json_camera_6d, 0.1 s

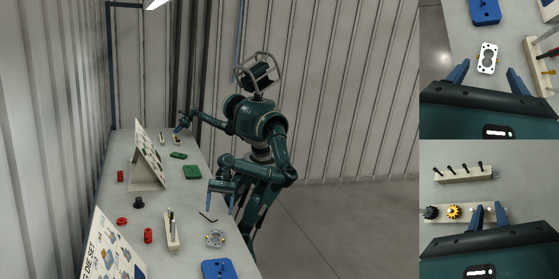R -256 -58 2343, -69 72 1, -36 -36 86, 25. L 37 289 1264, -15 94 -30, -98 -10 18, 82. Base. Camera 817, 6 -94 -35
{"right": {"position": [-0.256, -0.058, 2.343], "rotation": [-0.621, -0.594, -0.511, -0.364, -0.359, 0.860], "gripper": 0.025}, "left": {"position": [0.037, 0.289, 1.264], "rotation": [-0.135, -0.317, -0.939, -0.979, -0.104, 0.176], "gripper": 0.082}, "base": [0.000, 0.000, 0.000]}

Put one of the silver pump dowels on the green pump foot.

{"right": {"position": [-0.256, -0.059, 2.342], "rotation": [-0.621, -0.594, -0.511, -0.364, -0.359, 0.860], "gripper": 0.002}, "left": {"position": [0.037, 0.288, 1.264], "rotation": [-0.135, -0.317, -0.939, -0.979, -0.104, 0.176], "gripper": 0.082}, "base": [0.000, 0.000, 0.000]}
